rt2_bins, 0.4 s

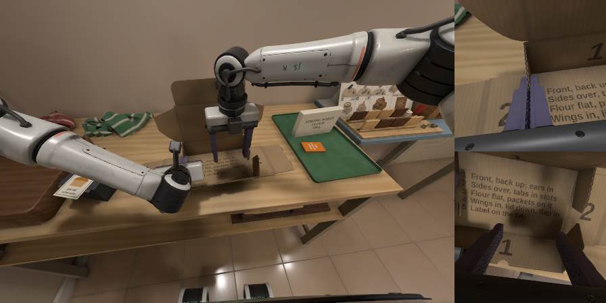R 478 -31 100, 0 0 -100, 16 -99 0, 85. L 520 133 37, 82 13 -55, 16 -99 0, 2. Base. Head -3 46. Camera 149 -4 459, 69 -4 -72, -5 -100 0

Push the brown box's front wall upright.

0 65 116 128 128 128 128 85 128 128 128 128 128 128 249 128 128 128 128 128
